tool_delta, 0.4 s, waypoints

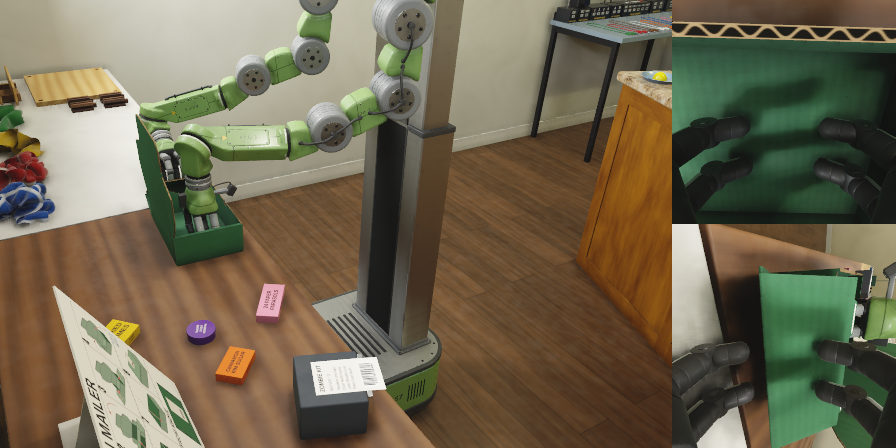R -399 752 1477, 40 50 -77, 24 -86 -44, 49, tips 18 -33 132, 18 33 132, -18 33 132, -18 -33 132. L -301 798 1290, -1 100 0, 46 0 -89, 50, tips 19 33 132, 18 -33 132, -18 -33 132, -18 33 132. Base. Camera 800, 2 50 87, 100 -3 0

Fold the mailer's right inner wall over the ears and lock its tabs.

R500524512514500500501t500500501i500500500m500500500r500500500 L505500516500502499512t500501501i500489504m500493504r500507504 B500500500
